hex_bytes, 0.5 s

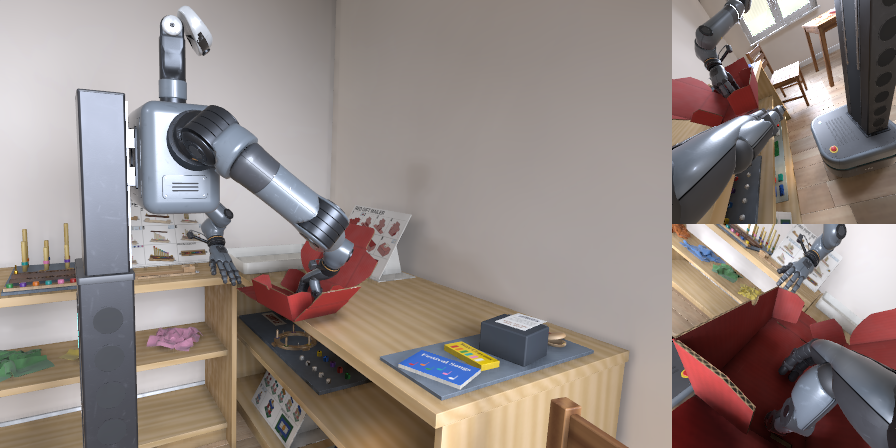R -67 436 1351, -5 100 -4, -59 0 80, 54, tips 17 11 124, 27 82 125, 6 82 124, -13 40 67. L -421 435 1584, -12 99 -12, -69 1 73, 28, tips 58 -103 74, 33 -142 96, 6 -153 101, -22 -144 97. Base. Camera 1216, 0 13 99, 100 -3 0

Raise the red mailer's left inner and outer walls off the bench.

8008008008008008006B880080080080080080080080080080080080073B895B2091E804829B2B800800800800800800800800800800800800800800800
